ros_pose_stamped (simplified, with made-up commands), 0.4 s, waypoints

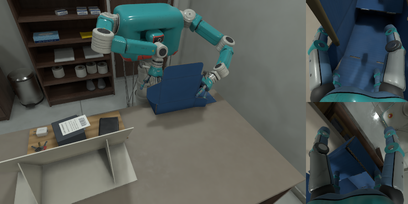R 396 -116 894, 12 -16 -98, -7 98 -17, 126, tips 0 -73 123, 73 0 124, 0 73 123, -74 0 123. L 517 84 877, 13 -85 -51, -64 -46 61, 126, tips 0 73 123, 73 0 123, 0 -78 122, -72 0 123. Base. Camera 1186 -490 1531, -68 33 -65, 39 92 6
right_pose: {position: {x: 0.3963, y: -0.1156, z: 0.8938}, orientation: {x: -0.039, y: 0.994, z: -0.084, w: 0.057}}
right_gripper: {position: 0.1261}
right_thumb: {thumb_x: 0.0000, thumb_y: -0.0728, thumb_z: 0.1233}
right_index: {index_x: 0.0728, index_y: 0.0000, index_z: 0.1235}
right_middle: {middle_x: 0.0000, middle_y: 0.0731, middle_z: 0.1231}
right_ring: {ring_x: -0.0742, ring_y: 0.0000, ring_z: 0.1226}
left_pose: {position: {x: 0.5172, y: 0.0841, z: 0.8775}, orientation: {x: 0.826, y: -0.269, z: 0.222, w: 0.443}}
left_gripper: {position: 0.1261}
left_thumb: {thumb_x: 0.0000, thumb_y: 0.0728, thumb_z: 0.1231}
left_index: {index_x: 0.0726, index_y: 0.0000, index_z: 0.1231}
left_middle: {middle_x: 0.0000, middle_y: -0.0777, middle_z: 0.1219}
left_ring: {ring_x: -0.0722, ring_y: 0.0000, ring_z: 0.1232}
base: {forward: 0.0000, left: 0.0000, turn_left: 0.000}

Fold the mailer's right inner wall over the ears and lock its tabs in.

right_pose: {position: {x: 0.4030, y: -0.1266, z: 0.8810}, orientation: {x: -0.056, y: 0.998, z: 0.011, w: 0.014}}
right_thumb: {thumb_x: 0.0000, thumb_y: -0.0722, thumb_z: 0.1237}
right_index: {index_x: 0.0727, index_y: 0.0000, index_z: 0.1236}
right_middle: {middle_x: 0.0000, middle_y: 0.0744, middle_z: 0.1223}
right_ring: {ring_x: -0.0733, ring_y: 0.0000, ring_z: 0.1235}
left_pose: {position: {x: 0.5162, y: 0.0825, z: 0.8622}, orientation: {x: 0.822, y: -0.270, z: 0.221, w: 0.450}}
left_thumb: {thumb_x: 0.0000, thumb_y: 0.0727, thumb_z: 0.1231}
left_index: {index_x: 0.0708, index_y: 0.0000, index_z: 0.1242}
left_middle: {middle_x: 0.0000, middle_y: -0.0822, middle_z: 0.1184}
left_ring: {ring_x: -0.0820, ring_y: 0.0000, ring_z: 0.1177}
